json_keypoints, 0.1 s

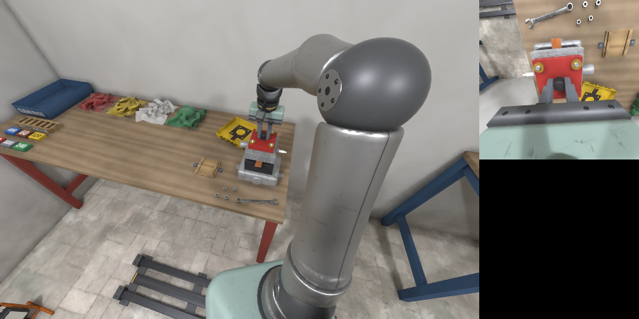R 516 -41 221, 1 0 -100, 42 91 0, 21. Head -10 48. Camera 10 137 679, 65 -11 -75, -17 -99 0
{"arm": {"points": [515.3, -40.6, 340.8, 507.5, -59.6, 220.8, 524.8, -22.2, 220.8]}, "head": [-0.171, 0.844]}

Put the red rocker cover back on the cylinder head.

{"arm": {"points": [515.2, -40.6, 336.7, 512.0, -50.0, 216.7, 520.4, -31.8, 216.8]}, "head": [-0.173, 0.844]}
